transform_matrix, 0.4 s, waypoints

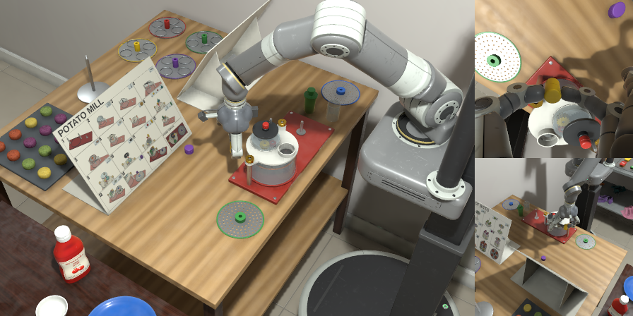R 531 170 153, 4 -3 -100, 65 -76 5, 20, tips 0 -24 158, 30 105 170, 0 18 160, -30 110 169. Camera -149 1188 1373, 38 -58 -72, -84 -55 0
matrix: 0.760 0.649 0.043 0.531 0.650 -0.760 -0.026 0.170 0.015 0.048 -0.999 0.153; gripper: 0.020; thumb: 0.000 -0.024 0.158; index: 0.030 0.105 0.170; middle: 0.000 0.018 0.160; ring: -0.030 0.110 0.169

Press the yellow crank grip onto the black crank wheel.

matrix: 0.509 0.860 0.033 0.505 0.861 -0.509 -0.004 0.061 0.013 0.030 -0.999 0.208; gripper: 0.005; thumb: 0.000 -0.022 0.157; index: 0.030 0.105 0.171; middle: 0.000 0.015 0.159; ring: -0.030 0.113 0.166
